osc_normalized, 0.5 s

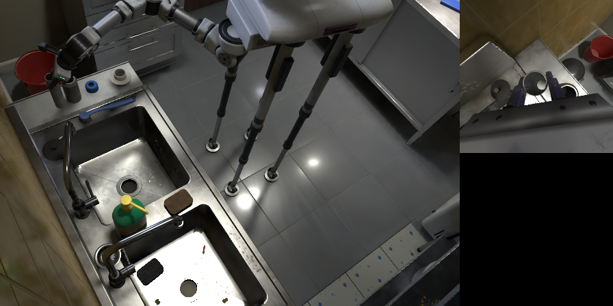R 911 -110 440, 56 -16 -81, -27 -96 0, 39. Base. Camera 831 927 1629, -32 -40 -86, -91 39 15

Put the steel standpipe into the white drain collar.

[-0.619, 0.099, 0.123, -0.003, -0.009, -0.258, 0.47, 0.000, 0.000, 0.000]
